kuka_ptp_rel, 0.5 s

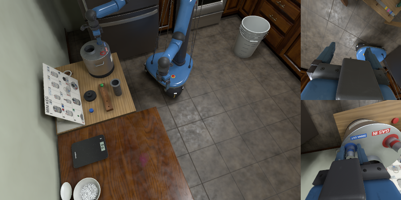R joints -13 61 39 0 -101 -147, 716 -69 226, -1 0 -100, 34 94 -1, 37. L joints 30 27 79 0 -106 -30, 526 472 93, 0 0 -100, 0 -100 0, 94. Torso joints 665. Base. Camera 1099 1118 1250, -30 -43 -85, -79 61 -3

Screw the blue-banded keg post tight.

R: PTP_REL {A1 -0.01, A2 0.44, A3 -0.88, A4 -0.05, A5 0.29, A6 0.34}
R: GRIP(22.5)
L: PTP_REL {A1 0.02, A2 0.05, A3 -0.13, A4 0.01, A5 0.06, A6 -0.02}
